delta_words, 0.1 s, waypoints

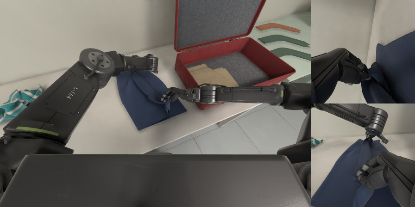R 43 463 280, -71 64 -29, -38 0 93, 0, tips 12 40 101, 19 48 105, 5 49 106, -10 38 101, -23 42 92. L -146 498 562, -68 73 7, 14 23 -96, 0, tips 15 -34 105, 18 -47 107, 4 -45 106, -10 -39 103, -24 -40 92. Base. Head 0 60. Camera 1312, 0 87 50, 100 0 0

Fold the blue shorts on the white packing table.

R right 9 down 15 away 3 tipaway 1 tipright 2t505526482i497477488m499485492r501498499l500500500 L right 4 down 5 away 2 tipleft 1t505458472i497526487m500512493r500499500l500500500 B500499500 E500500
